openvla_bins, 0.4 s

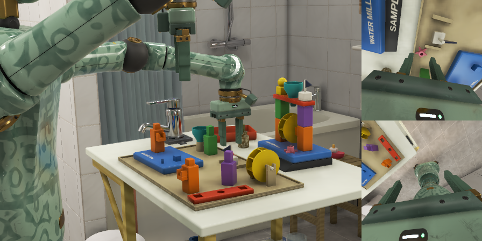R 4 -98 1137, 4 98 21, 6 21 -98, 110. L 147 59 1705, 3 98 21, -90 12 -42, 41. Base. Camera 485, -4 -98 -21

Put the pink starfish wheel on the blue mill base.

128 128 128 128 128 128 255 128 139 131 129 127 127 96 128 128 128
